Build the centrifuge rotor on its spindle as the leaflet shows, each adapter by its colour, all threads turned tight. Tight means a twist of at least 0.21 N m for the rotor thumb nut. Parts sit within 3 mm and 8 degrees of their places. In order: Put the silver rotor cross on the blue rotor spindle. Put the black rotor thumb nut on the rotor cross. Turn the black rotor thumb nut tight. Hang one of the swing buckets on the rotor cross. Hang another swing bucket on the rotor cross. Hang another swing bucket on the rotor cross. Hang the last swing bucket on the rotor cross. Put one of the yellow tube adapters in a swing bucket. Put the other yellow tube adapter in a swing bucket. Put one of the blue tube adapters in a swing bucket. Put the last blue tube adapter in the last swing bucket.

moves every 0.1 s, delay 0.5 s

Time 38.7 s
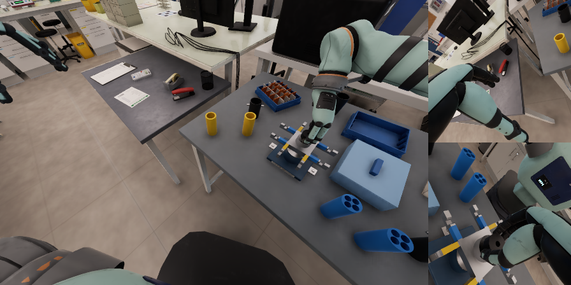C554 R560577314500600500479500402028t516519604i518560605m503560606e596527277 L420528311500600500473500404080t513510603i518411604m503410605e367532258

R500498499500449500500i500498500
R500498499500450500500m500499499e504487491
R500498499500449500500
R500498499501450500500
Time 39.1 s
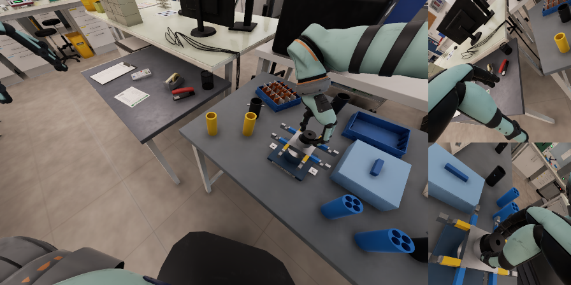C554 R560577315500600500562500422037t514515604i517566605m503564606e587514278 L420528311500600500473500404080t513510603i518411604m503410605e368532258

R499499498501450500500
R499499498500450500500
R500498498500450501500
R500498498500450501500
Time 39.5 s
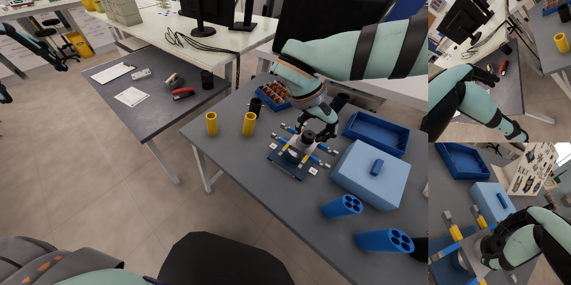C554 R560577315500600500598500479036t513515604i517564605m503564605e588507273 L420528311500600500473500404080t513510603i518411604m503410605e368532258

R500499498500451501500
R501499498500451501500
R501499497500450501500
R501499497500450501500
